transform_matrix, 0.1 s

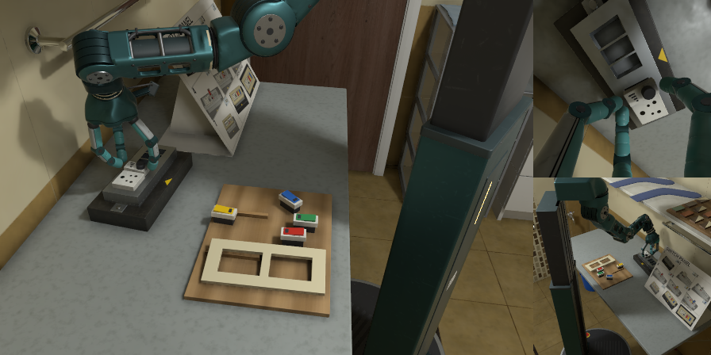R 406 372 89, 0 0 -100, -83 55 0, 36, tips 0 -9 152, 53 31 152, -8 4 152. Base. Camera -264 747 572, 51 -63 -59, -77 -64 2
matrix: -0.554 -0.832 -0.001 0.406 -0.832 0.554 -0.003 0.372 0.003 -0.001 -1.000 0.089; gripper: 0.036; thumb: 0.000 -0.009 0.152; index: 0.053 0.031 0.152; middle: -0.008 0.004 0.152
base: 0.000 0.000 0.000

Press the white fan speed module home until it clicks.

matrix: -0.554 -0.833 -0.001 0.400 -0.833 0.554 -0.005 0.368 0.004 -0.002 -1.000 0.104; thumb: 0.000 -0.008 0.152; middle: -0.007 0.004 0.152
